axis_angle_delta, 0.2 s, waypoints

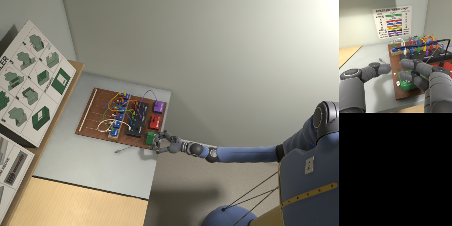R 769 -312 106, 96 -14 -24, -18 -97 -16, 19, tips 0 -22 158, 15 20 160, -15 20 160. Base. Camera 726 438 1557, -1 -56 -83, -98 -16 12

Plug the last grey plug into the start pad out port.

position: 7.7 8.5 1.9; rotation: 0.82 0.19 -0.53 35.3; gripper: 1.9; thumb: 0.0 0.0 0.0; index: 0.0 0.0 0.0; middle: 0.0 0.0 0.0
base: -0.1 0.0 0.0
